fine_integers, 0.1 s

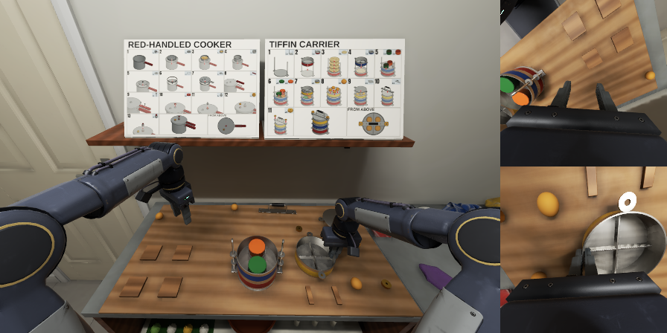R 456 -301 47, 0 0 -100, 5 100 0, 4. L 482 221 213, 0 0 -100, 61 80 0, 47. Base. Head 0 31. Camera 63 0 653, 86 0 -51, 0 -100 0
45643,-30104,4667,817,31371,-16,430,48249,22070,21256,-10040,-29765,58,4738,0,0,0,6,5374

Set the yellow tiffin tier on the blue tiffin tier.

45637,-30128,5289,807,31374,-24,0,48244,22072,21235,-10036,-29763,61,4737,2,0,1,-23,5399
